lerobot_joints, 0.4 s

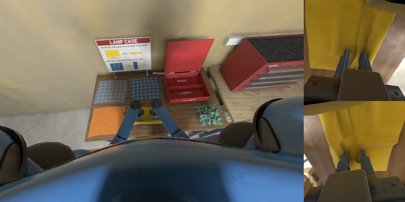R joints -27 -3 100 2 -100 -63, 364 -63 29, -7 0 -100, 100 0 -7, 28. L joints -25 -3 99 2 -100 -64, 370 72 28, -7 0 -100, -100 0 7, 25. Torso joints 773. Base. Head -6 63. Camera 94 -6 859, 45 -5 -89, -10 -99 0
{"right_j1.pos": -26.9, "right_j2.pos": -3.3, "right_j3.pos": 99.8, "right_j4.pos": 2.1, "right_j5.pos": -100.1, "right_j6.pos": -62.7, "right_grip.pos": 30, "left_j1.pos": -25.2, "left_j2.pos": -3.0, "left_j3.pos": 99.3, "left_j4.pos": 1.8, "left_j5.pos": -99.9, "left_j6.pos": -64.5, "left_grip.pos": 26, "t1.pos": 773.4, "forward.pos": 0.0, "left.pos": 0.0, "turn_left.pos": 0.0, "pan.pos": -5.8, "tilt.pos": 62.9}

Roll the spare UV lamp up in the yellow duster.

{"right_j1.pos": -30.0, "right_j2.pos": -6.7, "right_j3.pos": 106.4, "right_j4.pos": 0.3, "right_j5.pos": -100.4, "right_j6.pos": -60.1, "right_grip.pos": 18, "left_j1.pos": -26.3, "left_j2.pos": -7.4, "left_j3.pos": 106.8, "left_j4.pos": 0.3, "left_j5.pos": -100.1, "left_j6.pos": -63.6, "left_grip.pos": 19, "t1.pos": 773.4, "forward.pos": 0.1, "left.pos": 0.0, "turn_left.pos": 0.0, "pan.pos": -5.9, "tilt.pos": 62.9}
